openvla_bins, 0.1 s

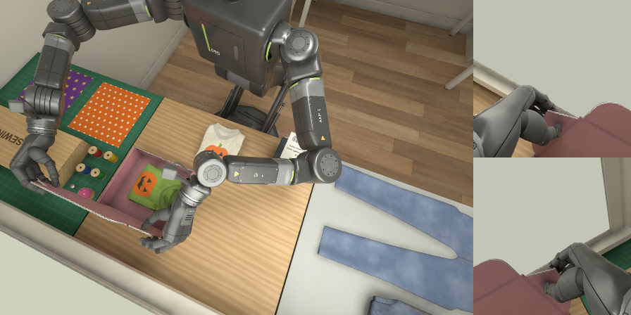R -490 74 555, 48 86 16, -84 50 -20, 14, tips 15 31 125, 21 59 126, 4 60 125, -13 61 122, -28 62 109. L -214 182 509, -86 34 38, -20 -91 36, 15, tips 15 -30 124, 21 -60 125, 4 -60 125, -12 -61 122, -27 -63 109. Base. Camera 779, -1 -37 -93

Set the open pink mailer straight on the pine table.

128 128 128 127 128 130 21 128 124 128 128 125 128 128 127 128 128 128 128 128 126 128 128 127 128 128 127 126 28 128 131 128 128 129 128 128 129 128 128 126 127 128 130 128 128 128 128
